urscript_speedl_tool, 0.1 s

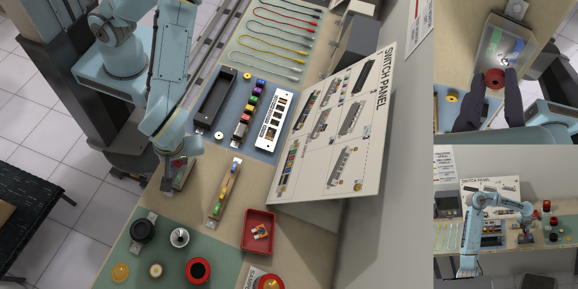R -82 642 297, 0 100 0, -97 0 -22, 24. Camera 715, 4 88 48, 100 -4 0

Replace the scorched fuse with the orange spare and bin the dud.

speedl(in_tool([-0.018, -0.010, 0.000, 0.00, 0.00, 1.17]), a=5)
rq_move(190)
